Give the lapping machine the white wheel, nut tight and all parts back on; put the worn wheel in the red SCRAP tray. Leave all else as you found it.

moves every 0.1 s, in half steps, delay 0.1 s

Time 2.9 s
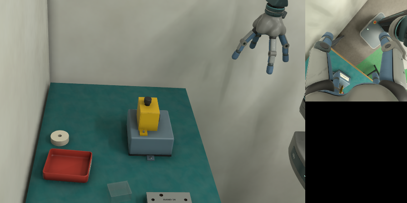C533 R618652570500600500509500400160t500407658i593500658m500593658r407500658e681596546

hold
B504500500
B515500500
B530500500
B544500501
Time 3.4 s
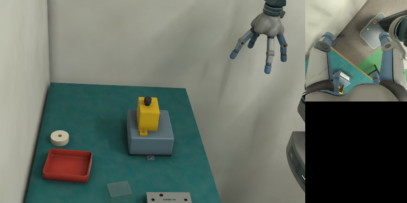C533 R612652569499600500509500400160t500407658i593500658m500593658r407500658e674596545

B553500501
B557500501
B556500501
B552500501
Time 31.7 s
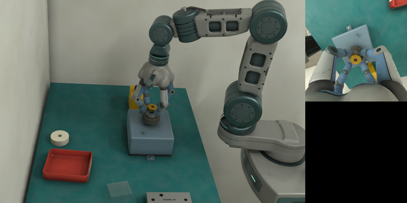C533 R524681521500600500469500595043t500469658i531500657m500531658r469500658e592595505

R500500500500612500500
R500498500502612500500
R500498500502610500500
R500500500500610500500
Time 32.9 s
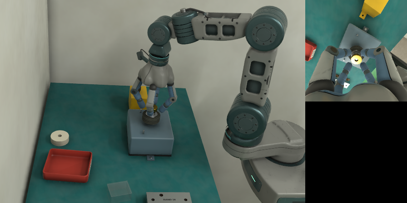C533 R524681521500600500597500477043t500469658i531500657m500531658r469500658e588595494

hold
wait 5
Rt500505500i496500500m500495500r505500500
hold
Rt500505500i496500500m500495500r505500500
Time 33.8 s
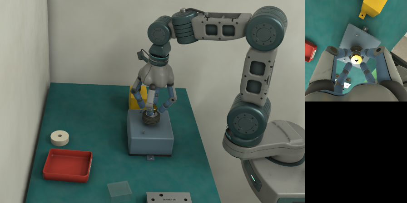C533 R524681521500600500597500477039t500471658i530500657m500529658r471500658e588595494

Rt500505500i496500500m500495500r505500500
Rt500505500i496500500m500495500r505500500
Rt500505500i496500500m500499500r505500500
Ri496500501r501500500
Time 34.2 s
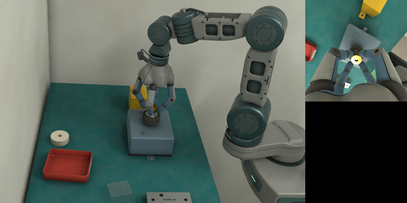C533 R524681521500600500597500477029t500477658i525500657m500525658r476500658e588595494

Rt500506497i492500497m500490496r509500496
R500502500t500517491i475500486m500471485r527500485
R500502500500492500500t500527483i461500472m500457471r541500471
R500500500500456500500t500524486i466500477m500462475r537500476e506498512
R500500500500414500500t500520489i470500481m500466479r533500480
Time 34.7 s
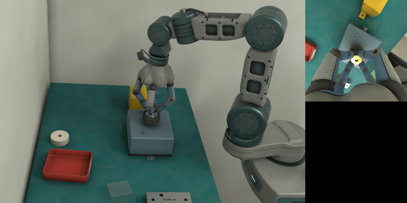C533 R524681521500600500599500483024t500480656i522500657m500523657r478500657e589595495

R500498500500394500500t500522488i468500479m500464477r534500478
R500498500500390500500t500524485i464500475m500460473r538500473
R500500502500388500500t500527483i460500471m500457468r542500469
R500500502500388502500t500528482i459500469m500455466r543500467
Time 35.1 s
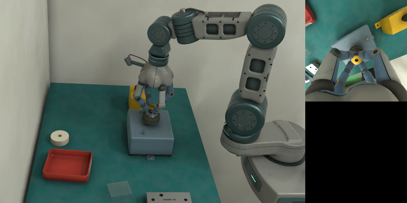C533 R524681521500600500584500555024t500480656i522500657m500523657r478500657e590595498

R500498502500388502500
R500498502500388500500
R500498502500390500500
R498498502498390500500
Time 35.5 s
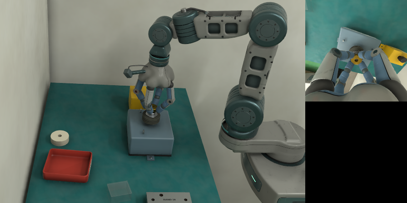C533 R525681521500600501518499598024t500480656i522500657m500523657r479500657e591595502

R498498502498388500500
R498498502500388500500
R498498502500390502500
R498498502498390502500e505500532
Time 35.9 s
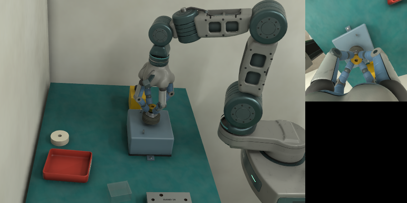C533 R525681521500600501442500581024t500480656i522500657m500523657r479500657e593595507

R496498501498388500500
R496498501500388500500
R496498501500388500500
R496498501500388500500
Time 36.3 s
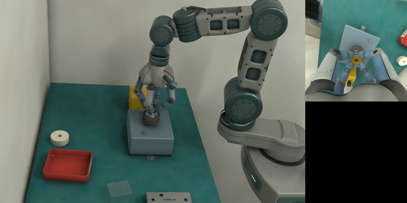C533 R525681521500600500401500514024t500480656i522500657m500523657r479500657e593595513

R496498501498388500500
R496498499498388500500
R496498499500388500500
R496498499500390500500
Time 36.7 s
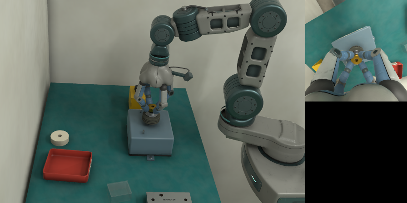C533 R525681521500600500421500438024t500480656i522500657m500523657r479500657e594595518

R498498500500390500500
R498498500500388500500i459501468r543501467
R498498498500388500500
R498498498500388500500
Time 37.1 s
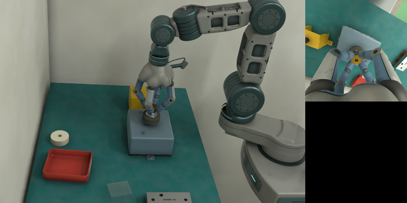C533 R525681521500600500490500401024t500480656i522500657m500523657r479500657e594595522

R498498498500388500500
R500498498500388500500
R500496500500390500500
R500496500500390500500
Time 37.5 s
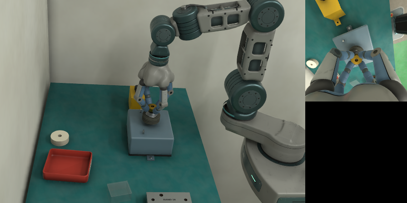C533 R524681521500600500565500424024t500480656i522500657m500523657r479500657e594595526

R500496500500388500500
R500494500500396500500
R500496500500434500500
R500496500500474500500
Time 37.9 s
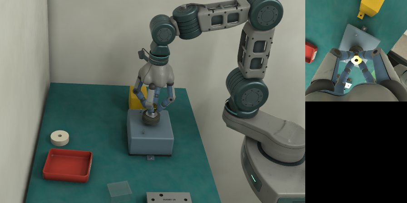C533 R524680521500600500599500489024t500480656i522500656m500523657r479500657e594595528

hold
Rt500523487i464501475m499461473r538501474
Rt500519490i469501480m499466479r532501480
Ri469501480m499466479r532501480
Ri469501480m499466479r533501480
R500492500i469501480m499466479r533501480
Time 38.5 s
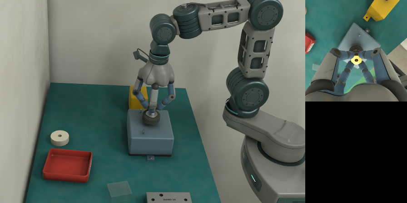C533 R524679521500600500600500494025t500479656i522500657m500523657r478500657e594595528

R500482500i469501480m499466479r533501480
R503468486500504500500i469501480m499466479r533501479
R507454461500508500500t500522487i465501476m499462474r537501475
R514458429500514500500t500525485i462501472m499459470r540501471
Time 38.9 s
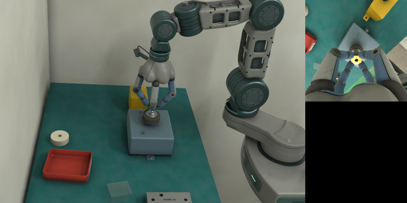C533 R525675519500600500600500492025t500479656i522500657m500523657r478500657e596595527

R520476406500520500500t500528483i458501468m499455466r543501467
R520498394500522500500i458501468m499455466r543501467
R521514392500522500500i458501468m499455466r543501467
R519534398498522498500i459501468m499455466r543501467
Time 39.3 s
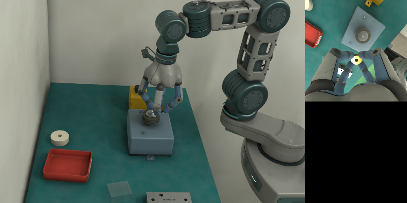C533 R529671499499600501598501478024t500480656i522500656m500523657r479500657e596595522

R519552408498520500500i459501468m499455466r543501467
R515572424498516500500i459501468m499455466r543501467
R511590443500512500500i459501468m499455466r543501467
R506602464500508500500i459501468m499455466r543501467
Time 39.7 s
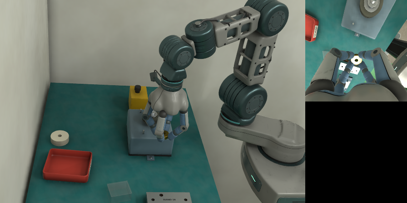C533 R532683481500600500594500465024t500480656i522500656m500523657r479500657e590595514

R504606484t500527483i459501468m499455466r543501467
R503598497i459501468m499455466r543501467
R500582500i459501468m499455466r543501467
R500560502i459501468m498455466r543501467
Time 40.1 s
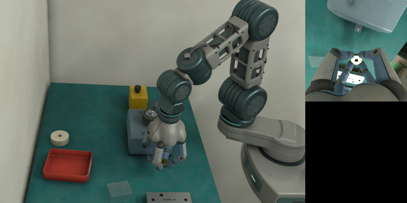C533 R533704478501600501593500463024t500480656i522500656m500523657r479500657e581597508

R500540502i459501468m498455466r543501467
R502522502i459501468m498455466r543501467
R500508502i459502468m498455466r543502467
Rt500525486i461502471m498458469r541502470
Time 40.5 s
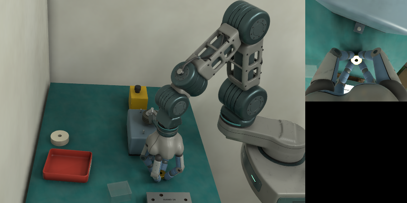C533 R533712478500600501593500463024t500480656i522500656m500523657r479500657e578597506

Rt500520489i467502478m498464476r534502477
R500500500t500518490i469502480m498466478r533502479
Rt500514493i476502486m498473485r526502485
Rt500505498i491501496m499490496r509501496
Rt500499500i501500500m500501500r499500500
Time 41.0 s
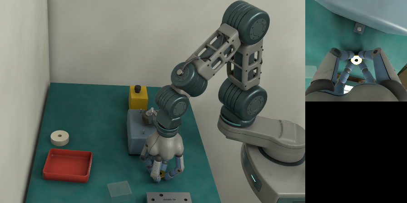C533 R533712478500600500593500463025t500479656i523500657m500523657r478500657e578597506

Rt500497500i503500500m500503500r497500500
Rt500496500i504500500m500505500r495500500
Rt500492500i507500500m500507500r492500500
R500498500m500505500
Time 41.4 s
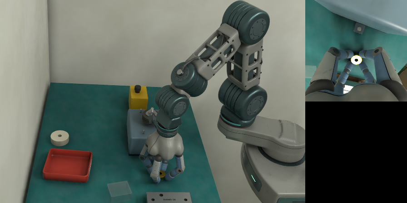C533 R533712478500600500593500463036t500474657i527500657m500528658r473500657e578597506

R500486500r496500500
R500472500t500499501
R500466500t500500501
R500472500
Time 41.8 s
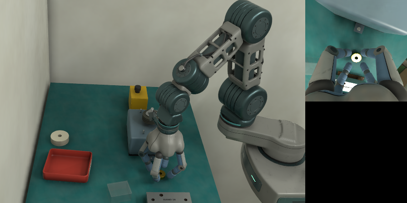C533 R533708478500600500593500463043t500469658i531500657m500531658r469500657e580597508

R500484500
hold
hold
hold
R500478500t500506500i496500500m500494500r505500500
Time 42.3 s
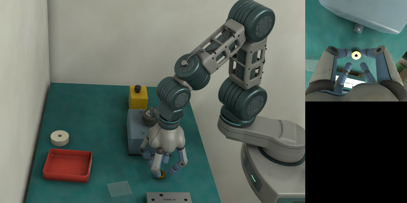C533 R533706478500600500593500463043t500469658i531500657m500531658r469500657e582596508

R500454500
R499428504500502500500r505500500
R498414510500504500500i496500501m500497500r503500500
R494408525500508500500t500503499i498500500m500496499r503500499
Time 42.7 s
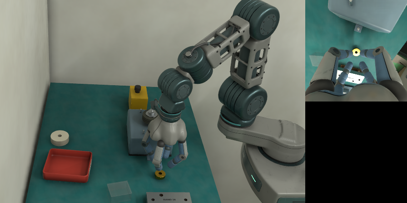C533 R533694478500600500593500462032t500475658i528500657m500526658r474500657e588595513

R490412543500512498500t500501500i497500500m500499500r501500500
R487426565500516498500r501500500
R484444580500522498500t500499500
R483462593500526500500
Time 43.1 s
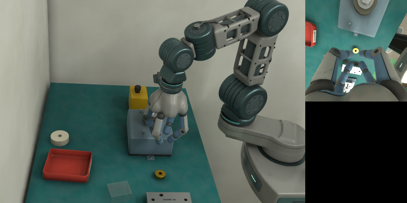C533 R531677488500600500589500454029t500476658i525500657m500524658r475500657e595595519

R480476596500526500500
R480488598500526500500
R480500598500528498500
R482512588502524500500
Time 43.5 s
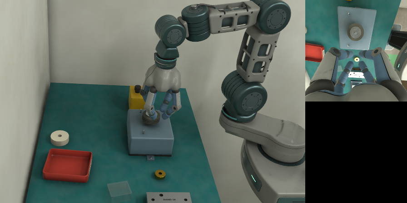C533 R527673509500600499578500437029t500476657i524500657m500524658r476500657e596595524

R486526571502520500500
R493538539
R499546514
R500544500
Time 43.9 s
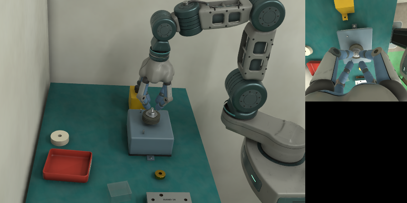C533 R524679521500600500570500429029t500476657i524500657m500524658r476500657e593595526

R500534498
R500518500
R500506500
hold
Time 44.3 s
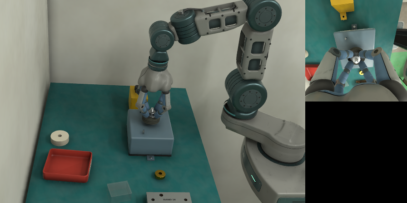C533 R524685521500600500570500429029t500476657i524500657m500524657r476500657e592595526

Rm500501500
hold
Rt500504500i496500500m500495500r504500500
Rm500496500
Rt500504500i496500500m500495500r504500500
Rt500505500i495500500m500495500r505500500
Rt500505500i495500500m500495500r505500500
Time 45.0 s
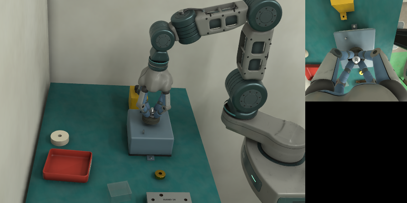C533 R524685521500600500570500429023t500479657i521500657m500521658r479500657e592595526

Rt500505500i495500500m500494500r505500500
Rt500503499i496500498m500495498r504500498
Rt500508495i488500493m500487493r512500493
R500502500t500513492i480500488m500479488r520500488
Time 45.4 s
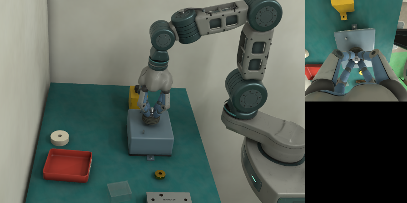C533 R524685521500600500570500429018t500482658i519500658m500519658r482500657e592595526

R500492500t500515491i478500487m500477486r522500487
R500474500t500515492m500477487r522500488
R500452500
R497442487
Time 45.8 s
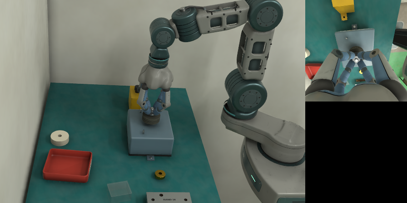C533 R525680521500600500570500429018t500482657i519500657m500519658r482500657e594595526

R488442462
R480456436
R472476416
R470494405
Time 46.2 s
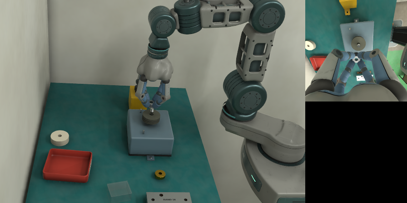C533 R521670509500600500570500429018t500482657i519500657m500519658r482500657e591595521

R469506401
R471518403
R472530407
R474548416
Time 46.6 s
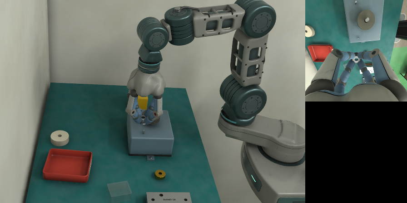C533 R515674489500600501570500429018t500482657i519500657m500519658r482500657e582596512

R478566427
R483582447
R490592465
R494596482
